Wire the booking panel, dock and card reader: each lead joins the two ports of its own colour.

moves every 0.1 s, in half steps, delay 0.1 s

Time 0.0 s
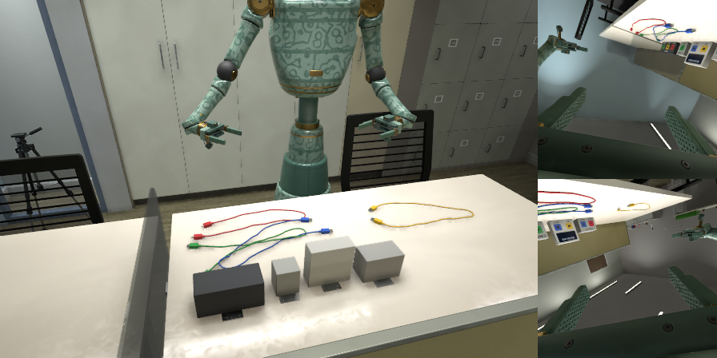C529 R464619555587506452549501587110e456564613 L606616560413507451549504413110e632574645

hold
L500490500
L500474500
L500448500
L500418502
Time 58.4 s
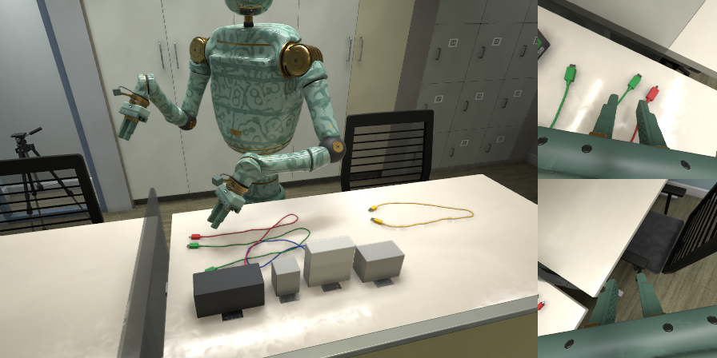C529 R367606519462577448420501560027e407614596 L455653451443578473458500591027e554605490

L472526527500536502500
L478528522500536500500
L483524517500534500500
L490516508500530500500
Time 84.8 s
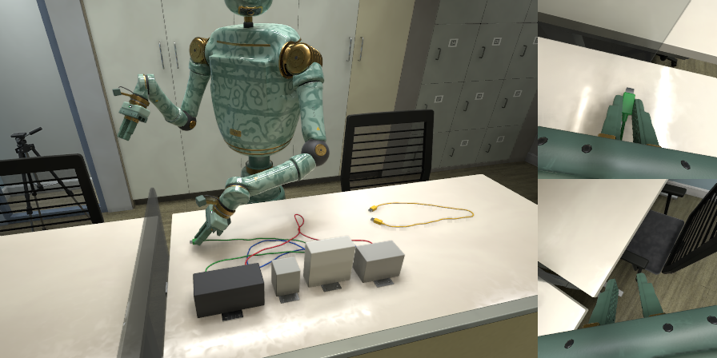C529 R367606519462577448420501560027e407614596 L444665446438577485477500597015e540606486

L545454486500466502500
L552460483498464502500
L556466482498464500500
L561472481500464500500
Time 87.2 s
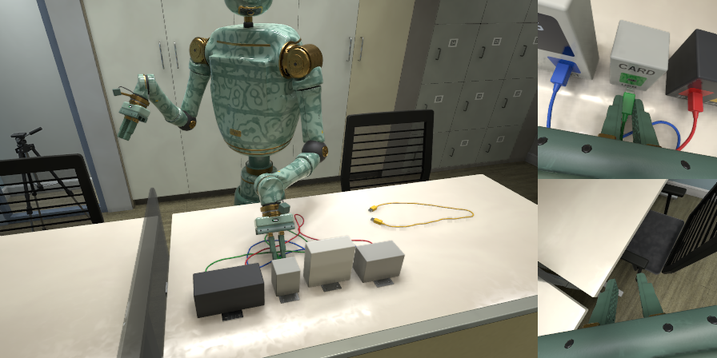C529 R367606519462577448420501560027e407614596 L508663420514576437402500478015e544617513

hold
L499498496
L501498492498500500500
L502500490
L502500490498500500500
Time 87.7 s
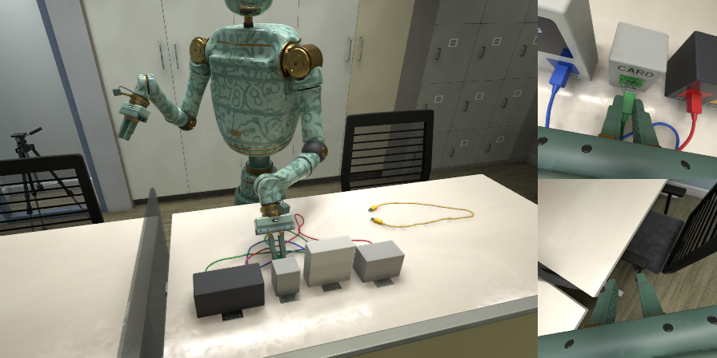C529 R367606519462577448420501560027e407614596 L508663419514576436402500478015e543617512

L502498490
L504498491
L504500491
L502498488
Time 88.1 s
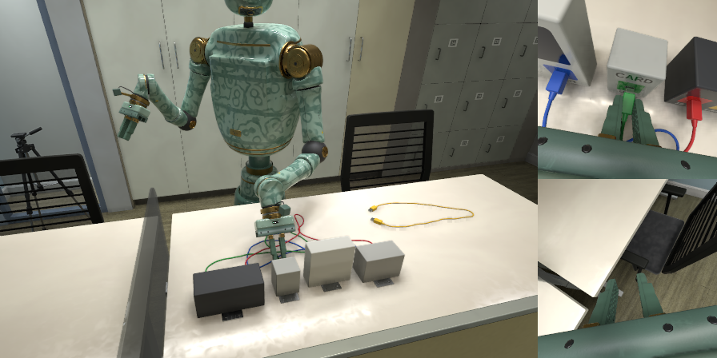C529 R367606519462577448420501560027e407614596 L509663417514575436402500478015e543617511

L502498488e507494487
L503498484
L504498480
L504498480
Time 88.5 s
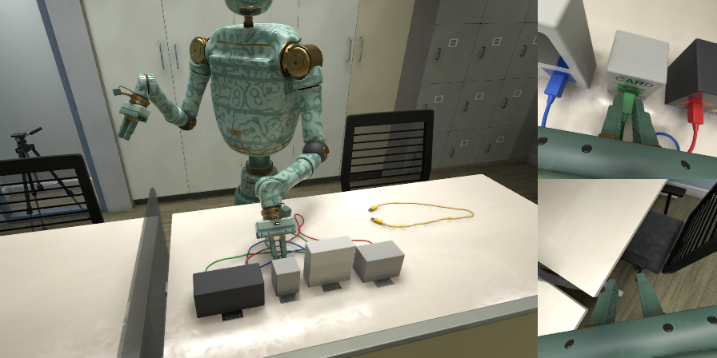C529 R367606520462577448420501560027e407614596 L509663416515576436402500478015e544616509

L503498482
L506498479
L507498475
L508498469
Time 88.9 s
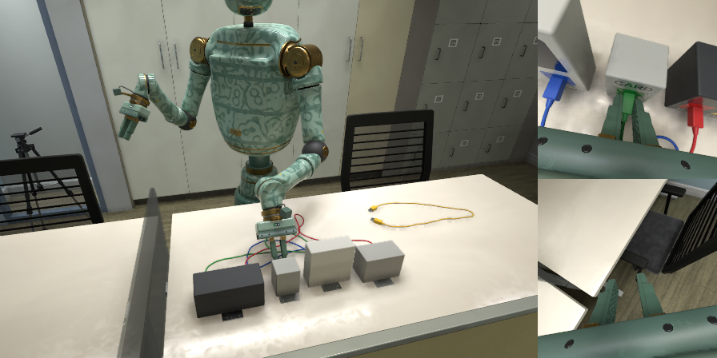C529 R367606520462577448420501560027e407614596 L509663415514576437403500478015e543616508

L509498465
L501504496500500500500
hold
hold
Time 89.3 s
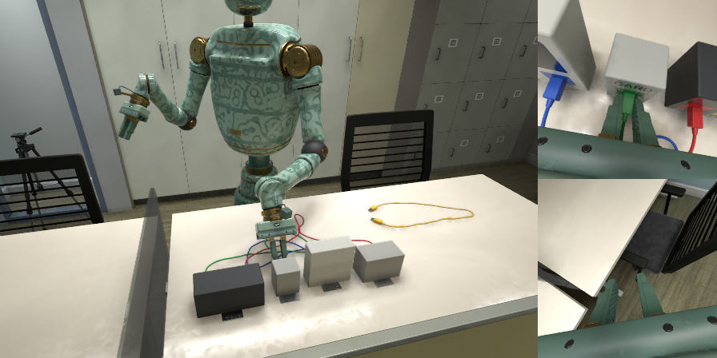C529 R367606520462577448420501560027e407614596 L509663415514578439403500477015e543616507

hold
hold
hold
L500504498
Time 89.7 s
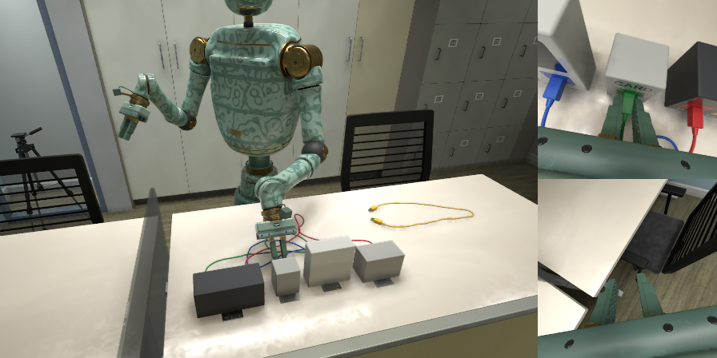C529 R367606519462577448420501560027e407614596 L509663415515577438403500477015e543616508

L500504502
L500504498
L501504494
hold
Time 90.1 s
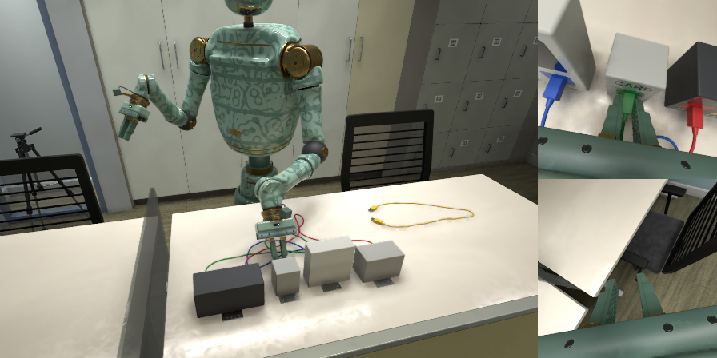C529 R367606519462577448420501560027e407614596 L509663415515577438403500477015e543616508

hold
hold
L500502498
hold
hold
